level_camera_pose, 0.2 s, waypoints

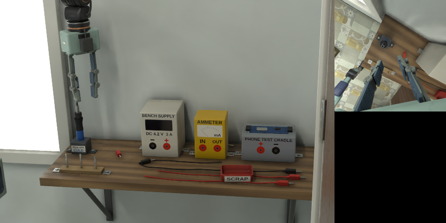R -256 464 1546, 1 100 1, 84 -1 54, 42. Base. Camera 664, -1 33 95, 100 4 0
R436616637501600501584499554042 B500500500

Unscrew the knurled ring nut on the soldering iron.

R434617639501600501584499555042
